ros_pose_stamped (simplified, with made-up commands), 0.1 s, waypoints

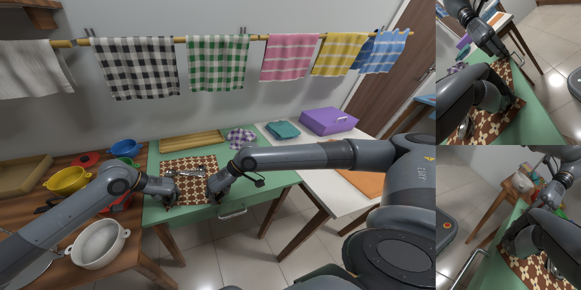R 415 -112 802, 0 7 -100, -1 100 7, 0, tips 17 48 120, 24 58 125, 6 55 124, -14 43 56. L 455 61 803, 0 -5 -100, 1 100 -5, 0, tips 13 -50 120, 23 -44 121, 6 -58 127, -14 -43 56. Base. Head -17 40. Camera 131 -25 1319, 73 -23 -64, -30 -95 0
right_pose: {position: {x: 0.4152, y: -0.1120, z: 0.8024}, orientation: {x: 0.005, y: -0.999, z: -0.035, w: 0.001}}
right_gripper: {position: 0.0000}
right_thumb: {thumb_x: 0.0174, thumb_y: 0.0481, thumb_z: 0.1202}
right_index: {index_x: 0.0244, index_y: 0.0576, index_z: 0.1250}
right_middle: {middle_x: 0.0056, middle_y: 0.0548, middle_z: 0.1241}
right_ring: {ring_x: -0.0136, ring_y: 0.0429, ring_z: 0.0564}
left_pose: {position: {x: 0.4549, y: 0.0605, z: 0.8026}, orientation: {x: 0.006, y: 1.000, z: -0.026, w: 0.002}}
left_gripper: {position: 0.0000}
left_thumb: {thumb_x: 0.0131, thumb_y: -0.0500, thumb_z: 0.1195}
left_index: {index_x: 0.0233, index_y: -0.0440, index_z: 0.1215}
left_middle: {middle_x: 0.0056, middle_y: -0.0581, middle_z: 0.1271}
left_ring: {ring_x: -0.0136, ring_y: -0.0428, ring_z: 0.0563}
base: {forward: 0.0000, left: 0.0000, turn_left: 0.000}
head: {pan: -0.302, tilt: 0.699}

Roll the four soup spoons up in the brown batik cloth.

right_pose: {position: {x: 0.4154, y: -0.1151, z: 0.8023}, orientation: {x: 0.005, y: -0.999, z: -0.035, w: 0.001}}
right_thumb: {thumb_x: 0.0174, thumb_y: 0.0390, thumb_z: 0.1222}
right_index: {index_x: 0.0244, index_y: 0.0576, index_z: 0.1240}
right_middle: {middle_x: 0.0056, middle_y: 0.0578, middle_z: 0.1241}
right_ring: {ring_x: -0.0136, ring_y: 0.0429, ring_z: 0.0625}
left_pose: {position: {x: 0.4551, y: 0.0640, z: 0.8024}, orientation: {x: -0.001, y: 1.000, z: -0.026, w: 0.002}}
left_thumb: {thumb_x: 0.0161, thumb_y: -0.0399, thumb_z: 0.1215}
left_index: {index_x: 0.0243, index_y: -0.0561, index_z: 0.1235}
left_middle: {middle_x: 0.0056, middle_y: -0.0571, middle_z: 0.1232}
left_ring: {ring_x: -0.0136, ring_y: -0.0408, ring_z: 0.0645}
head: {pan: -0.306, tilt: 0.699}
